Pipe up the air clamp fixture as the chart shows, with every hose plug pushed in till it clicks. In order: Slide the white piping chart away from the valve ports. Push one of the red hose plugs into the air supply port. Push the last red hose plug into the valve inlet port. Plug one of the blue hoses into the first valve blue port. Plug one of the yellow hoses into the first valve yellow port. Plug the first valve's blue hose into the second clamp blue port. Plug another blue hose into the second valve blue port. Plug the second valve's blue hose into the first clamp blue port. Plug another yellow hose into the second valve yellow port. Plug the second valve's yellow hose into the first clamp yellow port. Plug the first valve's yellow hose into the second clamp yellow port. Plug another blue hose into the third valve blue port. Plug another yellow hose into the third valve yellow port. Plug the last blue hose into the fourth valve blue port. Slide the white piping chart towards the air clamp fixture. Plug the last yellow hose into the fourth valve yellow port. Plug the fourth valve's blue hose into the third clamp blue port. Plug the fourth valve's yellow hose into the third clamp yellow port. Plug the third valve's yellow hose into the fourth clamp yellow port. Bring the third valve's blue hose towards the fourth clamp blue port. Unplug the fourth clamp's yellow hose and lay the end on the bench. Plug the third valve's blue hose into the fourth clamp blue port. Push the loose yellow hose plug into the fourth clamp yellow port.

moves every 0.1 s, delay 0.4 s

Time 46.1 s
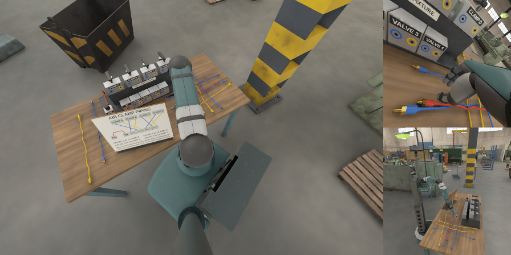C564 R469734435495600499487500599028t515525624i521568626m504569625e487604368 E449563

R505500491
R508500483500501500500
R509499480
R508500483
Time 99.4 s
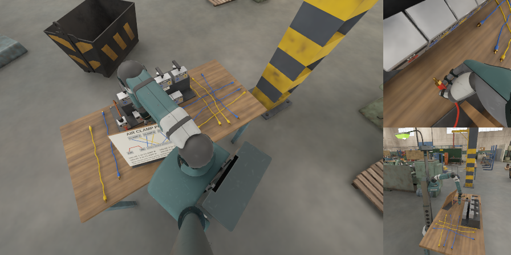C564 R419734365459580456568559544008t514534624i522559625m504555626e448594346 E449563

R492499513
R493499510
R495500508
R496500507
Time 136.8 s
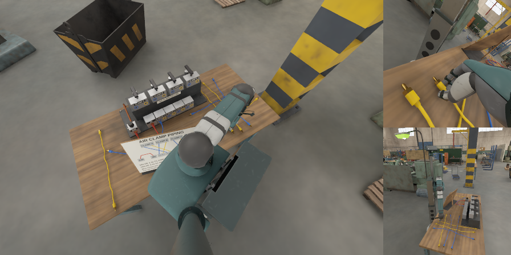C564 R574745370506599492430498429012t515530625i521561626m504552625e555625352 E449563

R499488500
R499476501498502499500i499483493
R497465501495505498500t502518494i500487495m501495498
R495458503490508497500
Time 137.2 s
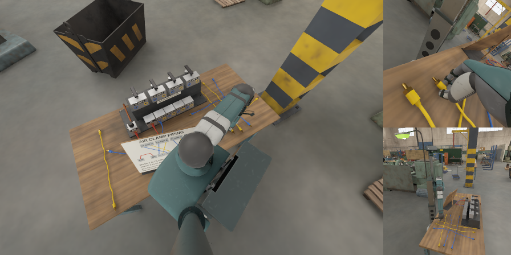C564 R574745370506599492430498429008t515533624i521560626m504553624e555624352 E449563

R492455504485512495500t503521493i499485495m501494498
R491454505481514493500t503523492i498484494m501493497
R491454505479515492500t504525491i498483494
R492454505480513492500m500492496
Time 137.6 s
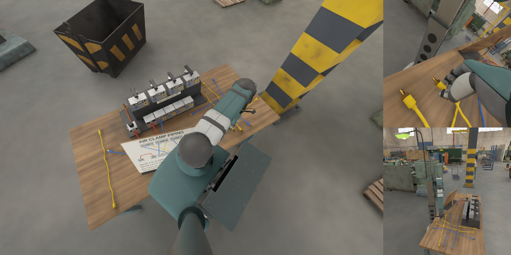C564 R573734370508599487427497432008t514533624i521560626m504554625e554614354 E449563

R493454505483511491500m500492496
R494454505485510492500
R495454505486509492500
R496453505488508492500
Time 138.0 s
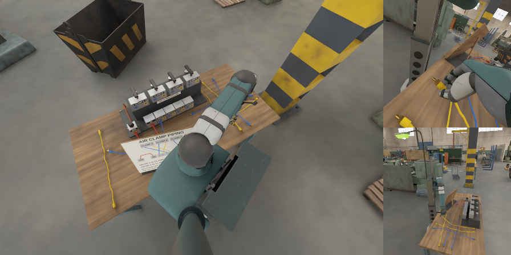C564 R570714371513591460414490449008t514534624i520560626m504554625e550609356 E449563

R496453504491506493500
R495454502493505493500
R494454500494505493500
R494453499496505492500
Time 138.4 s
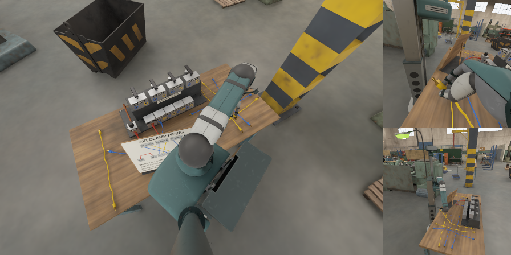C564 R567692372518577439407493465008t514534624i520560626m504554625e547601357 E449563

R493453498497504493500
R492453497499503493500
R491454495500503493500
R490453494502503492500
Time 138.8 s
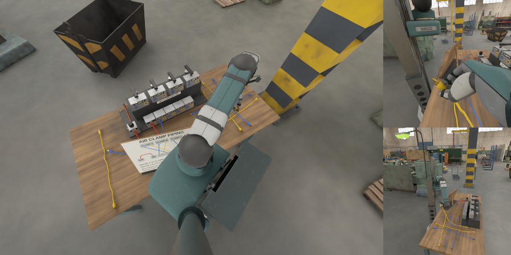C564 R565675373521571432404500471008t514534624i520560626m504554625e544587355 E449563

R490453494503503492500
R490453494503503493500
R490454493503502493500
R490454493504502493500
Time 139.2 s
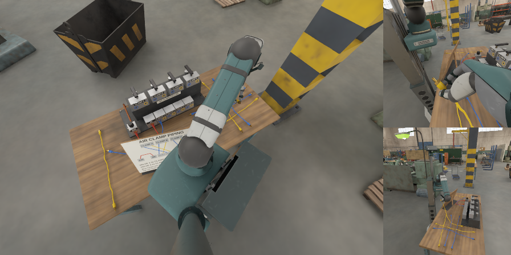C564 R562655371525568431404510475008t514534624i520560626m504554625e539570349 E449563

R489454493504502493500
R489454493504503493500
R489453493504503493500
R490454493504503494500
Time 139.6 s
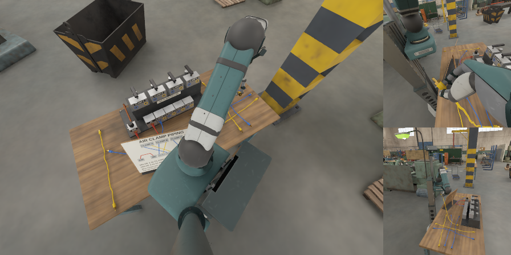C564 R557636369530569434405522480008t514534624i520560626m504554625e532554339 E449563

R490455493504503494500
R490457494504503494500
R491463495504502495500
R494471496503502497500
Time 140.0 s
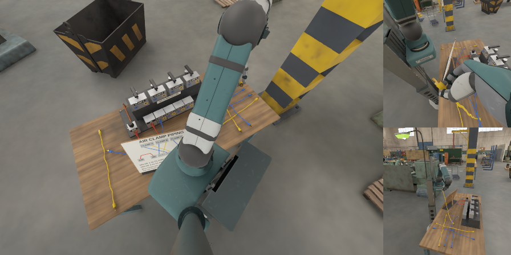C564 R553616366535570438407533485008t514534624i520560626m504554625e524543328 E449563

R496479497502501498500
R497487499501501499500
hold
R499499500
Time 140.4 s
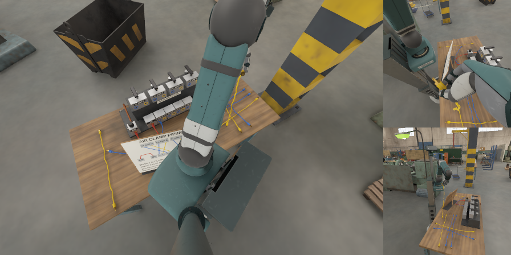C564 R549600364539571441409541490008t514534624i520560626m504554625e520537320 E449563

R500500500
hold
R500500500500500500500
hold
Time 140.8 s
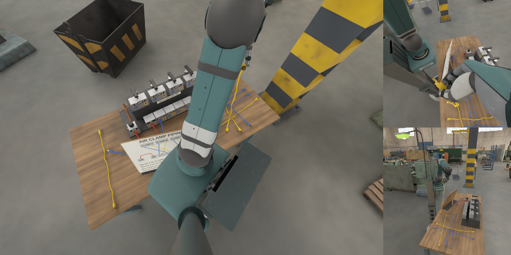C564 R548595363539571441410543491008t514534624i520560626m504554625e519536318 E449563

hold
hold
hold
hold
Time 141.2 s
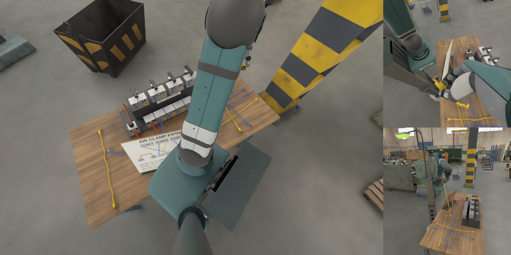C564 R548595363539571441410543491008t514534624i520560626m504554625e518536318 E449563

hold
hold
hold
hold
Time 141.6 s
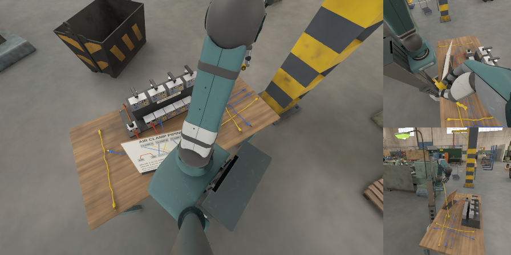C564 R548595363539571441410543491008t514534624i520560626m504554625e518536318 E449563

hold
hold
hold
hold
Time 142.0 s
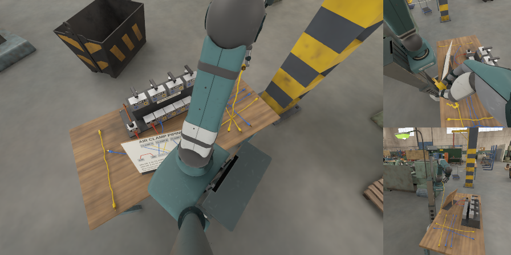C564 R548595363539571441410543491008t514534624i520560626m504554625e518536318 E449563

hold
hold
hold
hold
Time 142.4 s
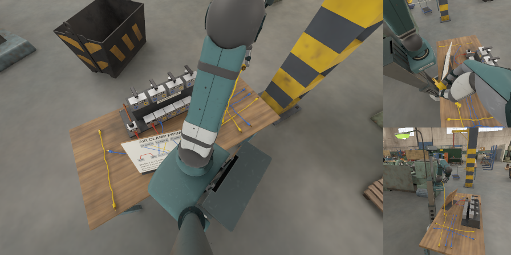C564 R548595363539571441410543491008t514534624i520560626m504554625e518536318 E449563

hold
hold
hold
hold
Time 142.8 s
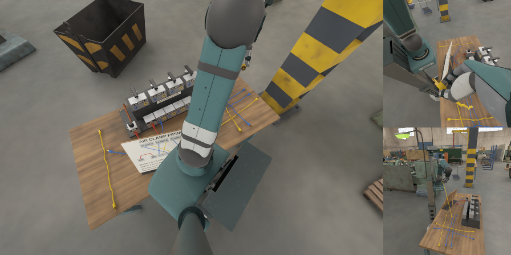C564 R548595363539571441410543491008t514534624i520560626m504554625e518536318 E449563

hold
hold
hold
hold
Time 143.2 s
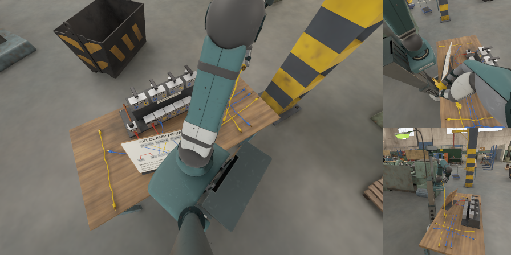C564 R548595363539571441410543491008t514534624i520560626m504554625e518536318 E449563

hold
hold
hold
hold
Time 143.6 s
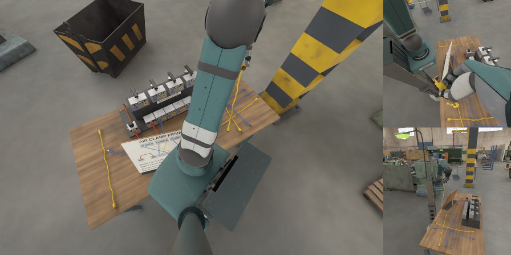C564 R548595363539571441410543491008t514534624i520560626m504554625e518536318 E449563

hold
hold
hold
hold
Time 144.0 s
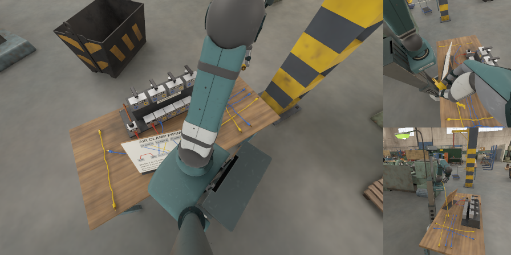C564 R548595363539571441410543491008t514534624i520560626m504554625e518536318 E449563

hold
hold
hold
hold
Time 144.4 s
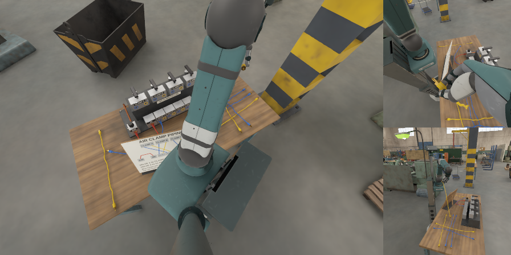C564 R548595363539571441410543491008t514534624i520560626m504554625e518536318 E449563

hold
hold
hold
hold
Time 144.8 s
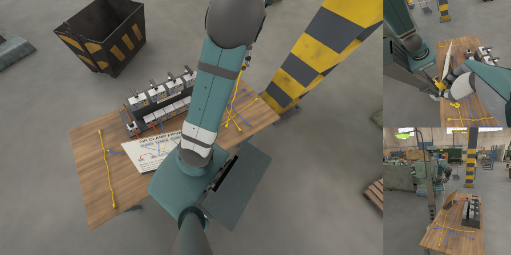C564 R548595363539571441410543491008t514534624i520560626m504554625e518536318 E449563

hold
hold
hold
hold
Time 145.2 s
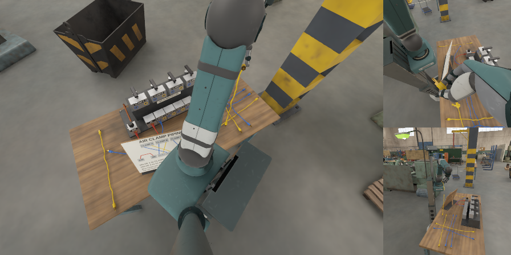C564 R548595363539571441410543491008t514534624i520560626m504554625e518536318 E449563

hold
hold
hold
hold
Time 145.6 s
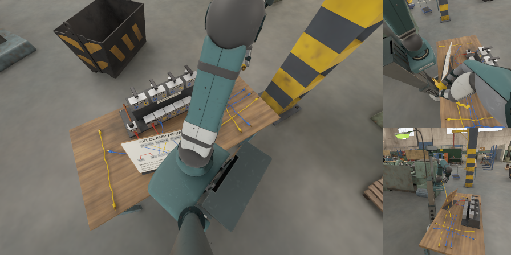C564 R548595363539571441410543491008t514534624i520560626m504554625e518536318 E449563

hold
hold
hold
hold
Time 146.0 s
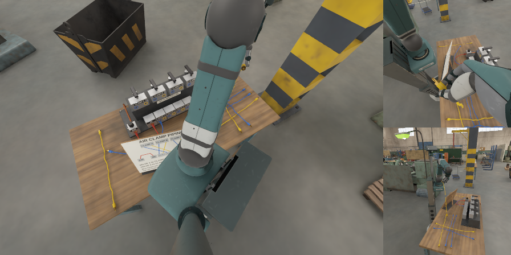C564 R548595363539571441410543491008t514534624i520560626m504554625e518536318 E449563

hold
hold
hold
hold
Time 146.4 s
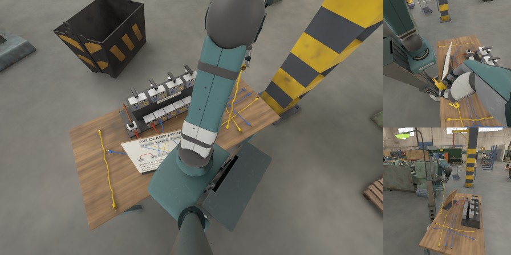C564 R548595363539571441410543491008t514534624i520560626m504554625e518536318 E449563

hold
hold
hold
hold
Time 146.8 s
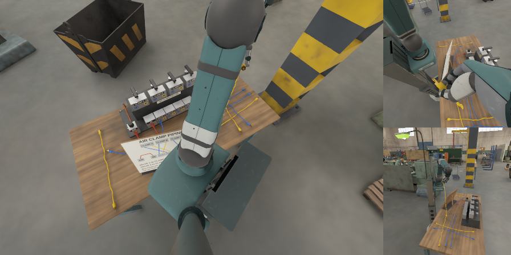C564 R548595363539571441410543491008t514534624i520560626m504554625e518536318 E449563

hold
hold
hold
hold
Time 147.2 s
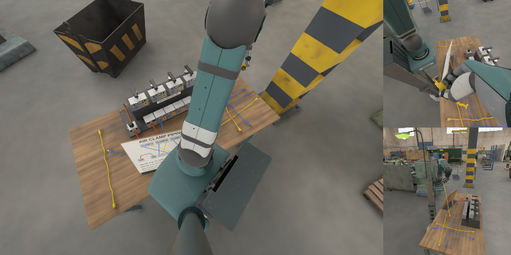C564 R548595363539571441410543491008t514534624i520560626m504554625e518536318 E449563

hold
hold
hold
hold
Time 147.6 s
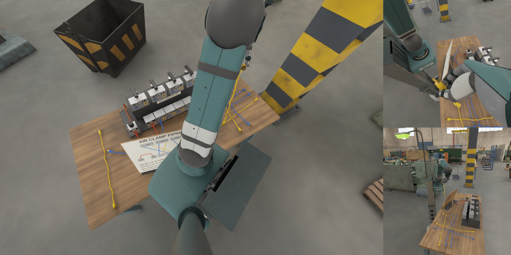C564 R548595363539571441410543491008t514534624i520560626m504554625e518536318 E449563

hold
hold
hold
hold
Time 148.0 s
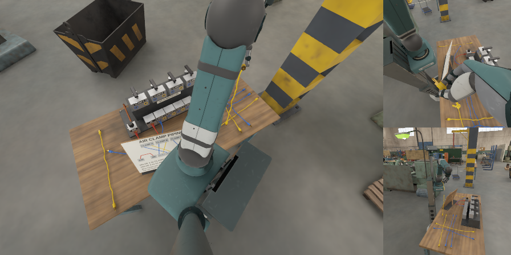C564 R548595363539571441410543491008t514534624i520560626m504554625e518536318 E449563

hold
hold
hold
hold
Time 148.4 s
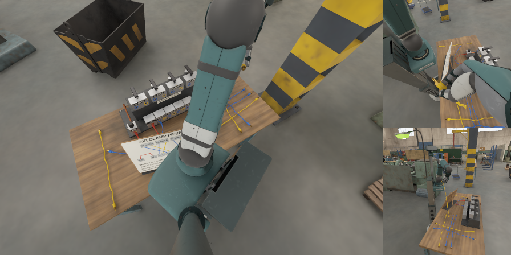C564 R548595363539571441410543491008t514534624i520560626m504554625e518536318 E449563

hold
hold
hold
hold
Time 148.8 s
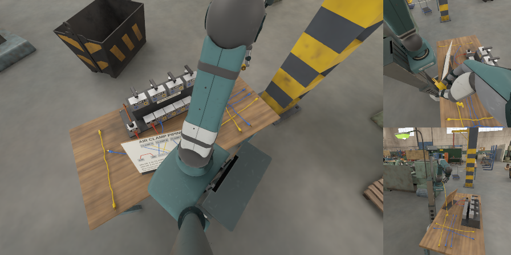C564 R548595363539571441410543491008t514534624i520560626m504554625e518536318 E449563

R499500505502504496500
R498500511505508491500
R496500519509513486500
R495500525513518483500
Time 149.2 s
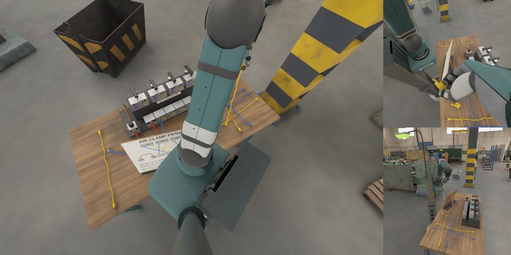C564 R548595363539571441410543491008t514534624i520560626m504554625e518536318 E449563

R495500529515522482500
R495501531517525483500
R495503531519527485500
R495508529520527487500
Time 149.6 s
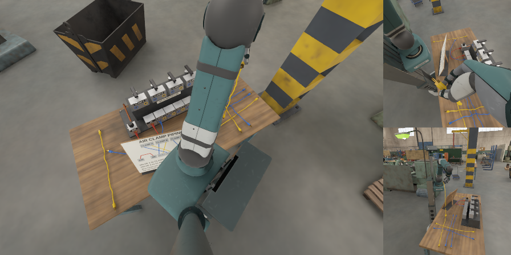C564 R547595369541570442417556508008t514534624i520560626m504554625e517536317 E449563

R492524521516521491500
R487542511511515495500
R480554499506508498500
R473557490503504499500
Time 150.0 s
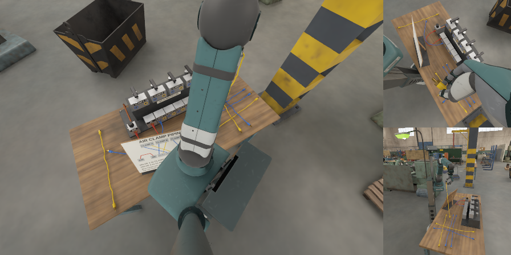C564 R544596382537575445442565549008t514534624i520560626m504554625e514534314 E449563

R469557484502502499500
R467556483501503500500
R466555484500505500500
R465554486500508500500
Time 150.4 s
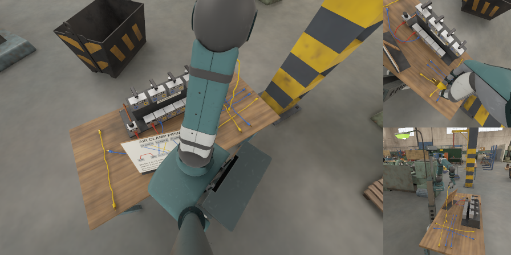C564 R537615385532579448457561567008t514534624i520560626m504554625e511533312 E449563

R464554487501512500500
R463553487501515500500
R462553488500518500500
R462553489500520500500
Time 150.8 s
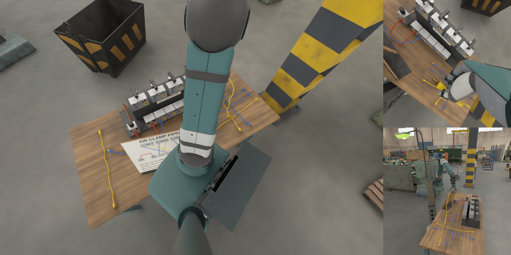C564 R523638379529580447462561570008t514534624i520560626m504554625e509533314 E449563

R462552490501521500500
R461552490501522500500
R461552490501522500500
R462552491500523500500
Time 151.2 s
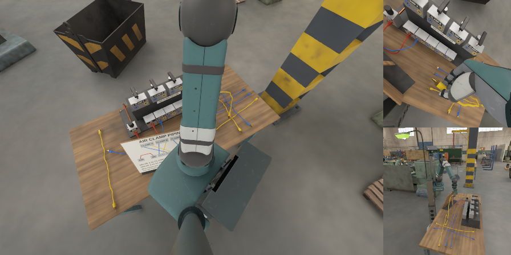C564 R507660373516579441478561576008t514534624i520560626m504554625e505537324 E449563

R463553494500527500500
R464554496499531499500
R468550499498533499500
R472546502498535498500
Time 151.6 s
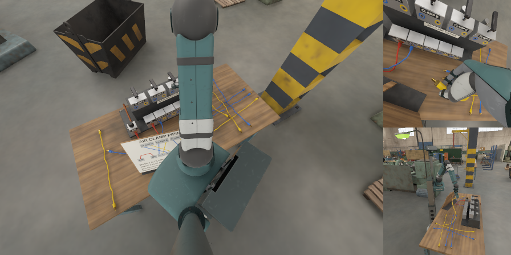C564 R491682368498579439503561579008t514534624i520560626m504554625e497547338 E449563

R475544504498536497500
R476543504498536497500
R476541503498535496500
R476539504498533496500
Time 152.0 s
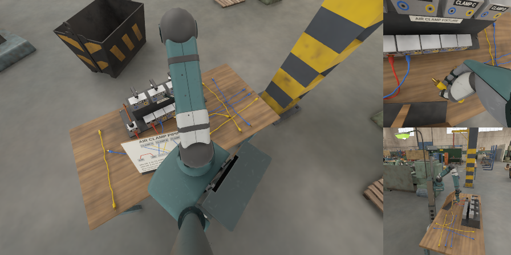C564 R475704367473578443537563568008t514534624i520560626m504554625e487562351 E449563

R478535508499526496500
R481530512499518497500
R486522513500510498500
R491514512
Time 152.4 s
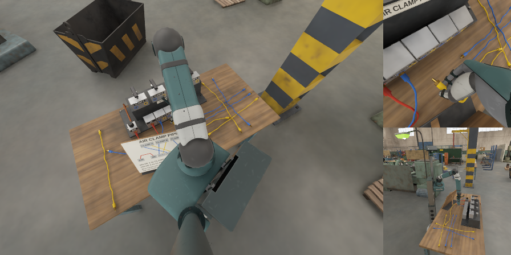C564 R464721369452578460569562538008t514534624i520560626m504554625e477578357 E449563

R495506508
hold
hold
hold
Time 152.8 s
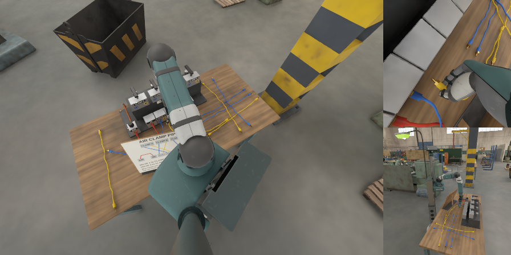C564 R457733374447580470578559521008t514534624i520560626m504554625e472589360 E449563

hold
hold
hold
hold
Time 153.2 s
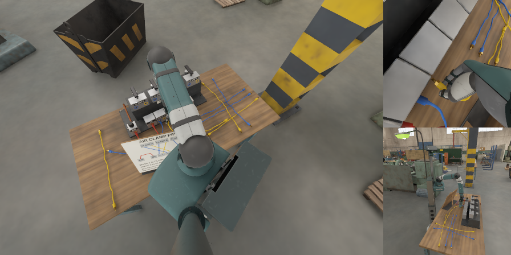C564 R456734375447580471578559521008t514534624i520560626m504554625e472589360 E449563

R498500503504497502500
R496500506509495504500
R497500504511494505500
R499500500511494505500
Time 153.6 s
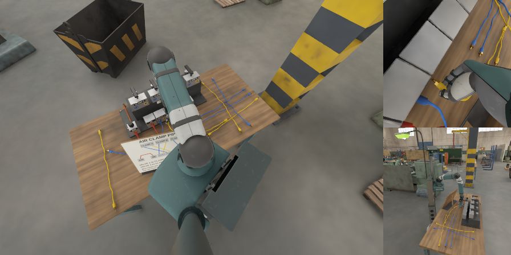C564 R456734375447580471578559521008t514534624i520560626m504554625e472589360 E449563

R500500498511494504500
R500500497511494504500
R500500497512494504500
R500500498511495504500
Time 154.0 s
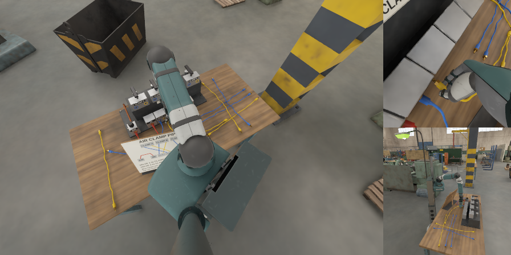C564 R455734377445580476573560534008t514534624i520560626m504554625e472588359 E449563

R499500502507497502500
R497500505
R496501507
R496501506
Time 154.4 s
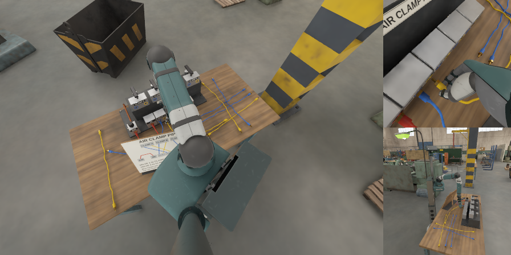C564 R455734376442580484565558549008t514534624i520560626m504554625e471589359 E449563

hold
hold
hold
hold
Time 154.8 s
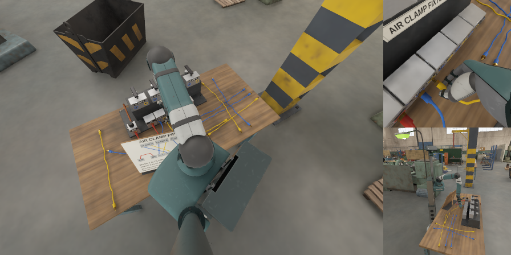C564 R454734378441579486564556553008t513534624i520559626m504554625e471589360 E449563

R498499504
R497499506
R496499507
R495499508
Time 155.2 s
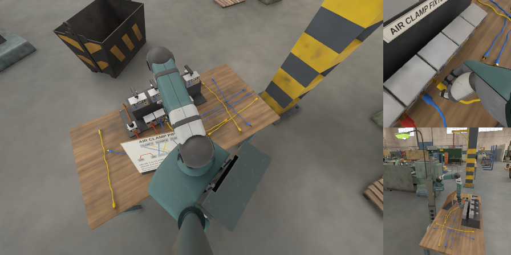C564 R453734379441579486564556553008t513534624i520559626m504554625e471589360 E449563

R495499508
R494499509
R493499510
R493498511
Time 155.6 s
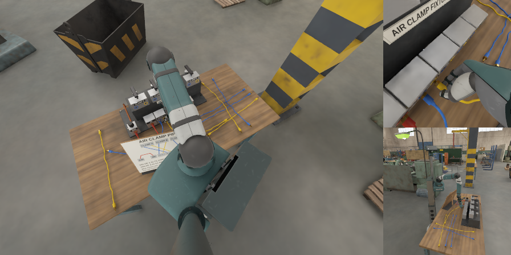C564 R452734380441579486564557552008t513534624i520559626m504554625e471589360 E449563

R492498513
R491498514
hold
R493498510502500501500
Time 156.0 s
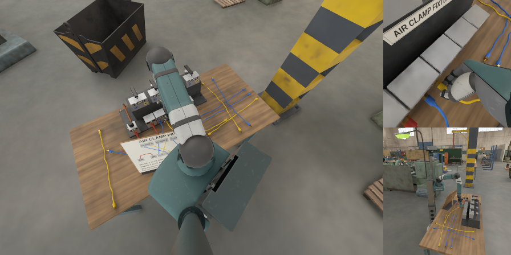C564 R451734381441579485564557552008t511534624i519559626m503555625e470589360 E449563

hold
hold
R495499507
R497499504501500500500
